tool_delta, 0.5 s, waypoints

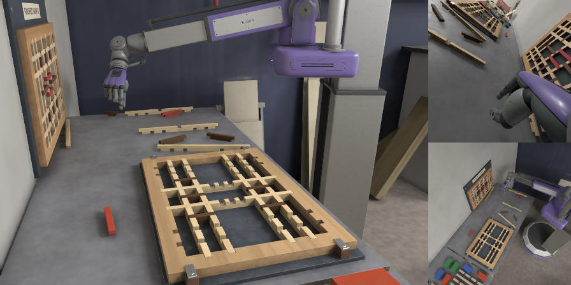R -341 337 1328, 0 100 -1, -1 -1 -100, 8, tips 15 29 122, 15 66 123, 6 36 86, -9 31 79, -18 32 70. Base. Camera 1202, 0 34 94, 100 0 0

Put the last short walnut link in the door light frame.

R435416514501500505499t500500500i500501500m500500499r500500499l500500501 B500499500
